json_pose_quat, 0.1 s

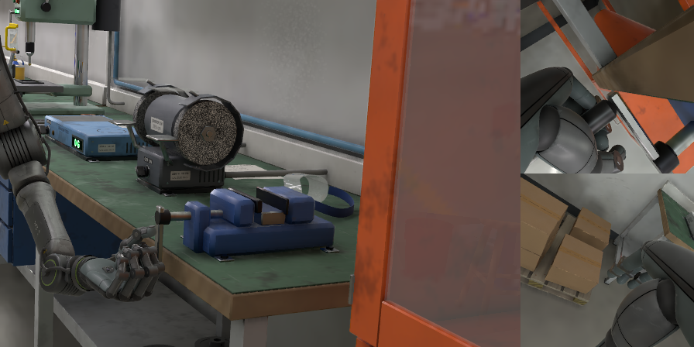R 688 -495 945, 0 0 -100, 100 0 0, 114, tips 18 -13 147, 25 124 148, 5 125 149, -15 125 145, -33 123 122. L 379 614 832, 51 30 80, -72 -37 59, 0, tips 21 -34 146, 23 -37 107, 6 -39 106, -10 -36 101, -22 -39 94. Camera 1780 270 1212, -92 35 -17, 34 94 6
{"right": {"position": [0.688, -0.495, 0.945], "rotation": [0.001, -0.707, -0.707, 0.001], "gripper": 0.114, "thumb": [0.018, -0.013, 0.147], "index": [0.025, 0.124, 0.148], "middle": [0.005, 0.125, 0.149], "ring": [-0.015, 0.125, 0.145], "little": [-0.033, 0.123, 0.122]}, "left": {"position": [0.379, 0.614, 0.832], "rotation": [0.492, 0.148, 0.275, 0.813], "gripper": 0.000, "thumb": [0.021, -0.034, 0.146], "index": [0.023, -0.037, 0.107], "middle": [0.006, -0.039, 0.106], "ring": [-0.010, -0.036, 0.101], "little": [-0.022, -0.039, 0.094]}}

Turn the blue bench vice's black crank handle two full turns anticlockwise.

{"right": {"rotation": [0.000, -0.707, -0.707, 0.001]}, "left": {"position": [0.386, 0.615, 0.834], "rotation": [0.491, 0.148, 0.277, 0.813], "thumb": [0.021, -0.035, 0.146], "index": [0.023, -0.036, 0.107], "middle": [0.007, -0.039, 0.106], "ring": [-0.011, -0.037, 0.102], "little": [-0.021, -0.039, 0.094]}}
